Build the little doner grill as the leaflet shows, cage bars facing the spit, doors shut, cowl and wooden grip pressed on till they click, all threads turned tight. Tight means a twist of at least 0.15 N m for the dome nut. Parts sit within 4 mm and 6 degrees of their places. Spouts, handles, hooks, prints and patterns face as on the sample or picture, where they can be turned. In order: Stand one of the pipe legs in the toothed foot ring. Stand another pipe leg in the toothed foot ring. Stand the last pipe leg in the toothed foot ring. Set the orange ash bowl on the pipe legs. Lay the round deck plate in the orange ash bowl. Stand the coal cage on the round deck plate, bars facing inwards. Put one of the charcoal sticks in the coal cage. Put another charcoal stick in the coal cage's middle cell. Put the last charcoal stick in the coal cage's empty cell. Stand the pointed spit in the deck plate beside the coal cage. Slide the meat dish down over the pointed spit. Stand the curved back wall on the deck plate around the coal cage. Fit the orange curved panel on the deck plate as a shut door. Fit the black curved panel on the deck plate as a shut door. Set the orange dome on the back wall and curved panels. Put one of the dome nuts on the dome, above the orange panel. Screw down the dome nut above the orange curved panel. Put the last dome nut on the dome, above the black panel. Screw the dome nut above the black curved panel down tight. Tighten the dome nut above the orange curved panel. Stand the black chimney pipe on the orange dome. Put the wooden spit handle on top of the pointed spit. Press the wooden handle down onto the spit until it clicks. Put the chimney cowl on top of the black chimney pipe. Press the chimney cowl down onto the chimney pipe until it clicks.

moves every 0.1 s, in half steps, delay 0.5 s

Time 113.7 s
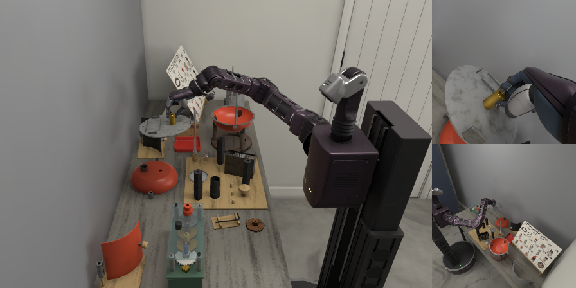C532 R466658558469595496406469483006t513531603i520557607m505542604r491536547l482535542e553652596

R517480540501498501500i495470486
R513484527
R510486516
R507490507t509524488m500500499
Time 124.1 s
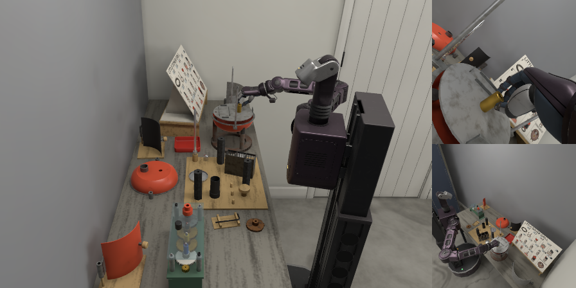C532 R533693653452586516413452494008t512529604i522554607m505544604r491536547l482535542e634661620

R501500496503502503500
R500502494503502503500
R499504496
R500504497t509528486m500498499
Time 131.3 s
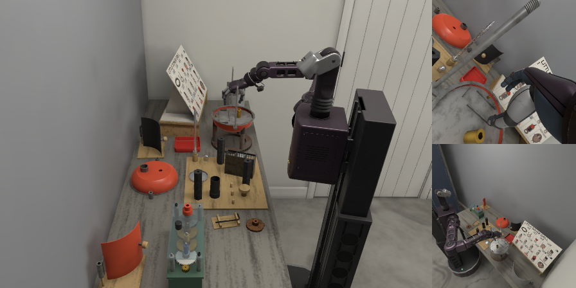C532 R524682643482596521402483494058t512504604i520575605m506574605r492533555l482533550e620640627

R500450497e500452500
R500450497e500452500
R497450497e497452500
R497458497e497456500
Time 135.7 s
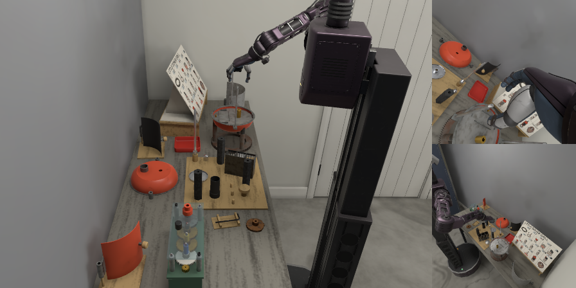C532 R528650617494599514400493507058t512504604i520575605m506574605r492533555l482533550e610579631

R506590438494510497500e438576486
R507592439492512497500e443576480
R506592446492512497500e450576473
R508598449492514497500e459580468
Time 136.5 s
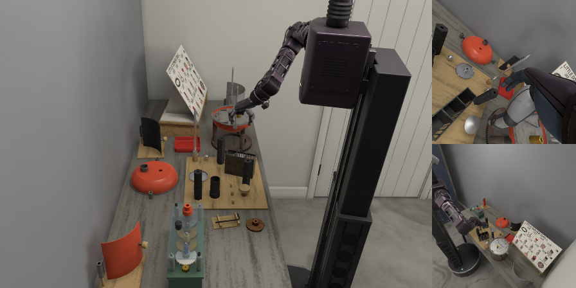C532 R531688592498600508402496517058t512504604i520575605m506574605r492533555l482533550e586606630

R500520497
R499508499
hold
hold
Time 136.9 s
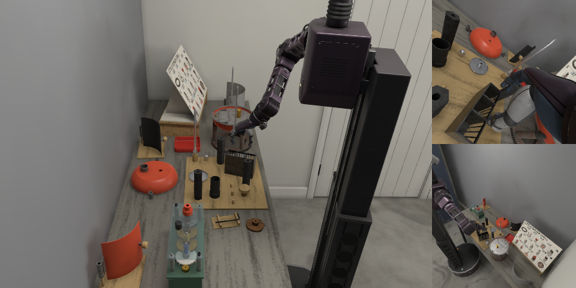C532 R532707583500600502404500527058t512504604i520575605m506574605r492533555l482533550e579621624

hold
R500510500
R500524500
R500534500499500499500
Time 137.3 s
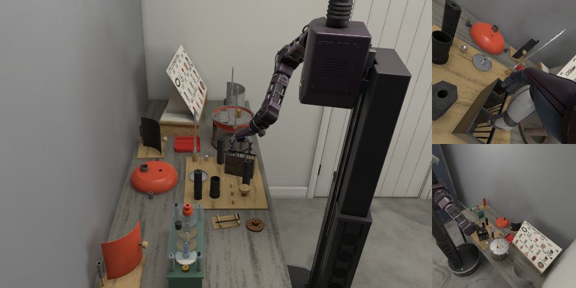C532 R532713583500600500404500530058t512504604i520575605m506574605r492533555l482533550e578625621

R499536499
R500532497
R500526497
R500514497
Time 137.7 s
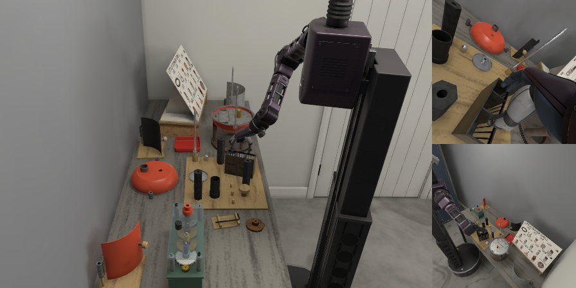C532 R532714583500600500404500530058t512504604i520575605m506574605r492533555l482533550e578625621

hold
R500500500
hold
hold
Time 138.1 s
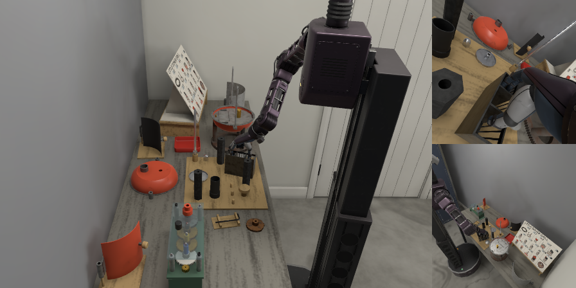C532 R532721583501600500404501529058t512504604i520575605m506574605r492533555l482533550e578629618

hold
Rt500507500i500494500m500495500
hold
Rt500506500i500495500m500495500
Rt500505500i500495500m500495500
Rt500504500i500495500m500495500
Rt500504500i500495500m500495500
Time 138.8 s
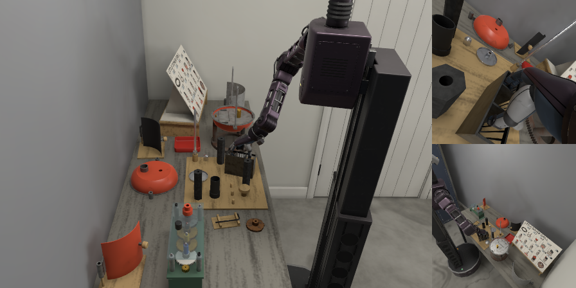C532 R532722583501600500404501530058t513504604i520575605m506574605r492533555l482533550e578630617

Rt500504500i500498500m500498500
Rt501516497i499493499m499493498r500501499l500500499
Rt502527493i499488498m499488496r500500497l500500498
Rt503530492i498486498m499486496
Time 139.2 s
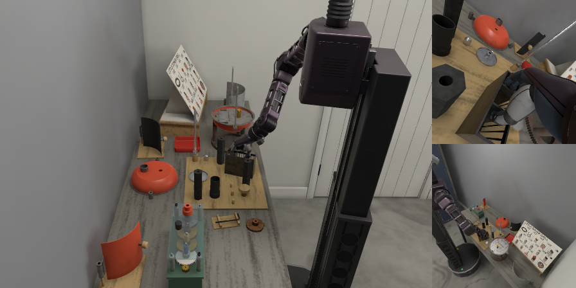C532 R532722583501600500404501530043t513512604i520567605m506567605r492533555l482533550e578630617

Rt503530491i498484496m500485495r500500498l501500498
Rr500500498l501500498
Ri499484497r500500498
Rr500500498l500500498
hold
Rr500501498l500500498
R500494497
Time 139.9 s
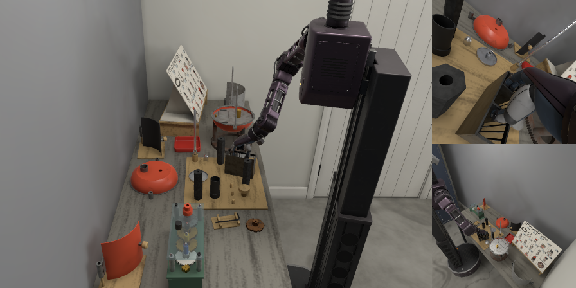C532 R532722583501600500404501530038t513514604i519565605m505565605r492534552l482533547e578630617

R500486497e496490507
R499476499
R499466499t502530491m499485496r500501499l500501499
R500466497
R500464497
R500472497
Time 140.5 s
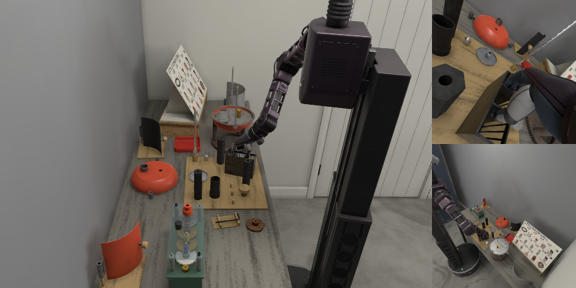C532 R532722583501600500404501530038t513514604i520565605m505565605r492534549l482533544e578630617

Rr499501499l500501499
R500494497
hold
hold
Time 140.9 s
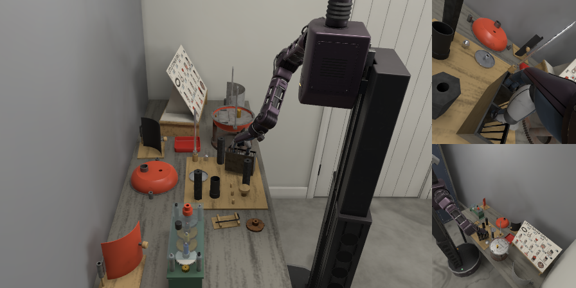C532 R532718583501600500404501530038t513514604i520565605m505565605r492535548l482534543e578627619

hold
hold
hold
R503496497
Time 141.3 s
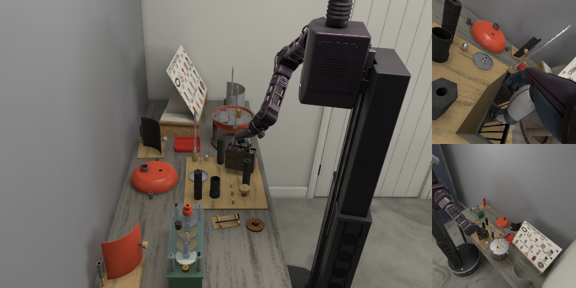C532 R532715583501600500404501530038t513514604i520565605m505565605r491536547l482535543e578626620

hold
hold
hold
R501480499
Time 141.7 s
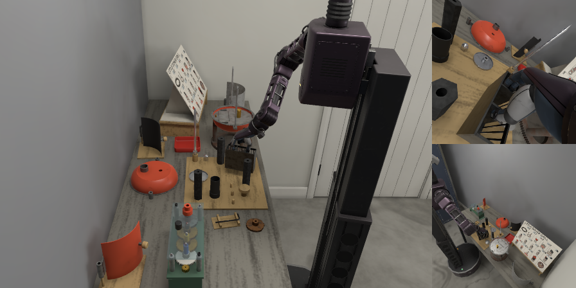C532 R532715583501600500404501530038t513514604i520565605m505565605r491536547l482535542e578626620

R501466499
R499448499
R500438497500502500500
R499422499500508500500e507460521
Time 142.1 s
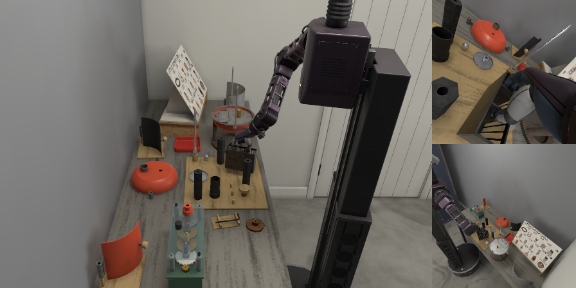C532 R532715583501600500404501530038t513514604i520565605m505565605r491536547l482535542e578626620

R496410501499514501500e506458520
R487402510500520503500e507454521
R479402521500526503500e507456518
R466412534500530500500e501458516
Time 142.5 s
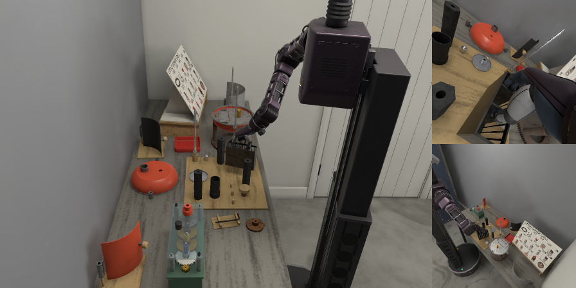C532 R532710583501600500404501530038t513514604i520565605m505565605r491536547l482535542e579623622

R456424547500532500500e499462513
R448438564499532501500e497460511
R442450578500534503500
R442460589500534503500
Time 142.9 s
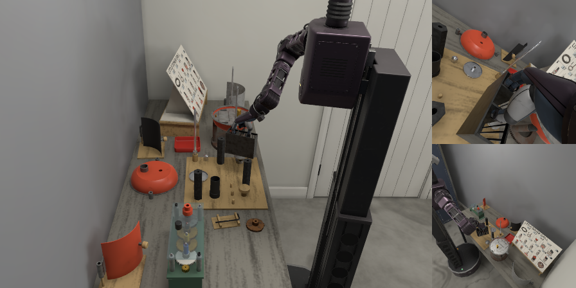C532 R531694584500600499408500538038t513514604i520565605m505565605r491536547l482535542e581615627

R446468593501534501500
R452470599501536501500
R459470601501536501500t501530491m500485495
R468466603500536503500
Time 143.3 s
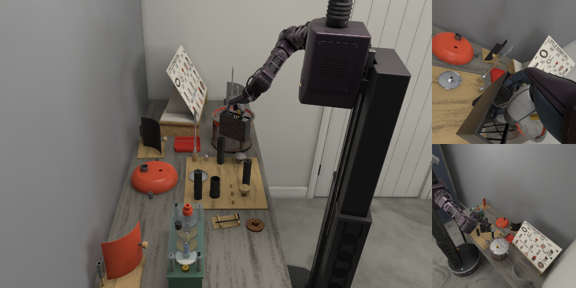C532 R523679594499600499418500557038t513514604i520565605m505565605r491536547l482535542e581607630

R478462602500534503500
R495456599501536501500
R507456592500536500500
R520466573500532500500
